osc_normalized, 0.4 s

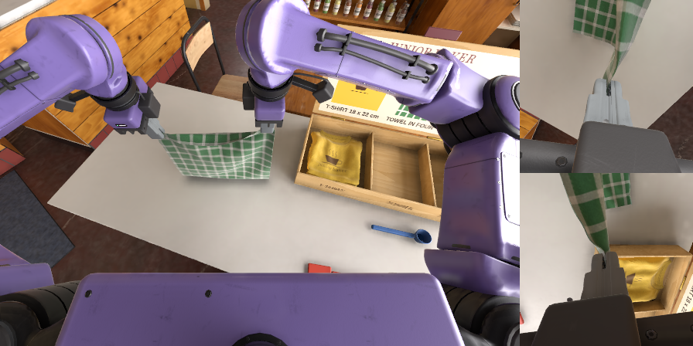R 430 -16 301, 20 0 -98, 98 -1 20, 2. L 430 239 282, 20 0 -98, -98 -1 -20, 3. Base. Head 0 60. Camera 117 0 639, 50 0 -87, 0 -100 0

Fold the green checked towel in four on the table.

[-0.212, 0.000, -0.227, 0.000, 0.105, -0.001, 0.99, -0.213, -0.001, -0.227, 0.000, 0.106, 0.003, 0.91, 0.000, 0.000, 0.000, 0.000, 0.000]
